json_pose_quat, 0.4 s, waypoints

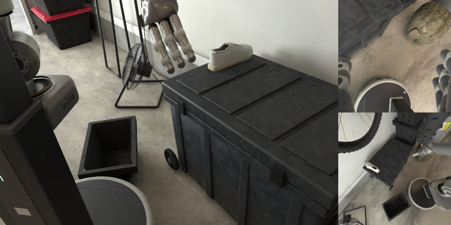R 156 -453 953, -23 -47 -86, -96 -3 27, 152, tips 0 -92 176, 30 90 178, 0 90 178, -30 90 178. Camera -567 -595 1273, 79 23 -57, 20 -97 -10
{"arm": {"position": [0.156, -0.453, 0.953], "rotation": [0.258, 0.712, -0.649, 0.077], "gripper": 0.152, "thumb": [0.000, -0.092, 0.176], "index": [0.030, 0.090, 0.178], "middle": [0.000, 0.090, 0.178], "ring": [-0.030, 0.090, 0.178]}}

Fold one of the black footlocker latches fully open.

{"arm": {"position": [0.155, -0.470, 0.952], "rotation": [0.272, 0.728, -0.625, 0.078], "gripper": 0.138, "thumb": [0.000, -0.080, 0.176], "index": [0.030, 0.078, 0.178], "middle": [0.000, 0.078, 0.178], "ring": [-0.030, 0.078, 0.178]}}
